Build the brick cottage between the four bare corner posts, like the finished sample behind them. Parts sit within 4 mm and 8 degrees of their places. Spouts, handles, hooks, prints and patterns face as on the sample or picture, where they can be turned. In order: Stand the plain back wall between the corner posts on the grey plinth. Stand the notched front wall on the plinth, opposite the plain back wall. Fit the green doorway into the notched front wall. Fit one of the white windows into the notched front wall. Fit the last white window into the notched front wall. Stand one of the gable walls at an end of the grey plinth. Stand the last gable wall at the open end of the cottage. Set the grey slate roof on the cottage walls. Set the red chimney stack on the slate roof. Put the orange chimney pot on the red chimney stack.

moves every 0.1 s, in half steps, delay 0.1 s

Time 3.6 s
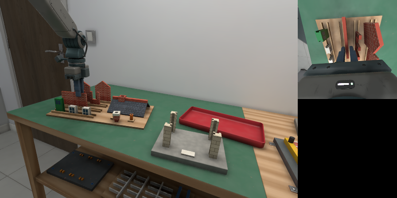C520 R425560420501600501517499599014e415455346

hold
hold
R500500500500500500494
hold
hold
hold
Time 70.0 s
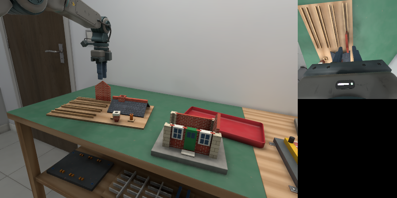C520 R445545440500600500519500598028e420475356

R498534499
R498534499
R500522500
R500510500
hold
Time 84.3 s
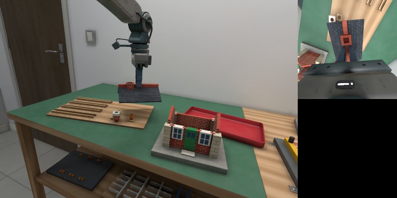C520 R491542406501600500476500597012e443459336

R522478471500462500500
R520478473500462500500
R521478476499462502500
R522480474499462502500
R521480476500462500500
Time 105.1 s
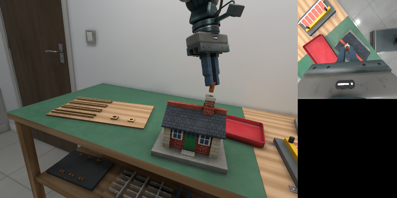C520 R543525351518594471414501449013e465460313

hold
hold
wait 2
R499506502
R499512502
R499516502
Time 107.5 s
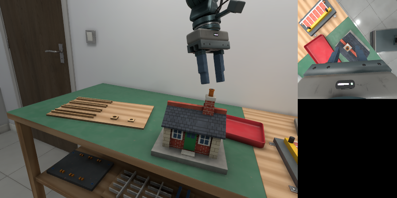C520 R542521351518594471414501449050e464459313

R446450467
R435466463
R431480460e449430452
R436488464
R452496473
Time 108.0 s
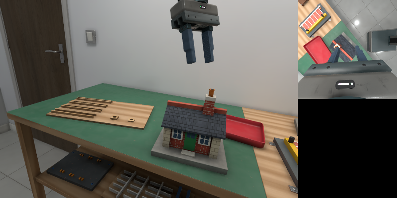C520 R527509342519594471414501449050e450438300

R467498483
R485500493
hold
hold
hold
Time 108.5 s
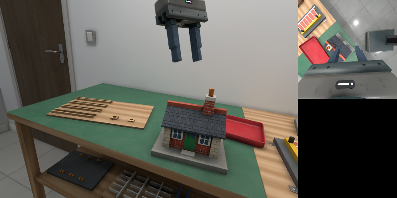C520 R521508339518594471414501449050e447435298

hold
hold
hold
hold
hold
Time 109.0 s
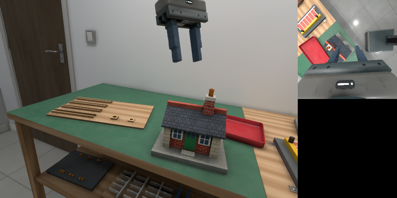C520 R521508339518594471414501449050e447435298

hold
hold
hold
hold
hold
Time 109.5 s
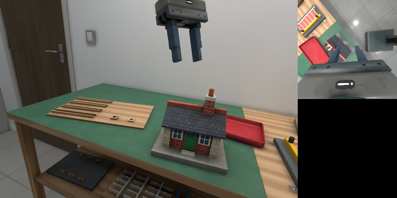C520 R521508339518594471414501449050e447435298

done
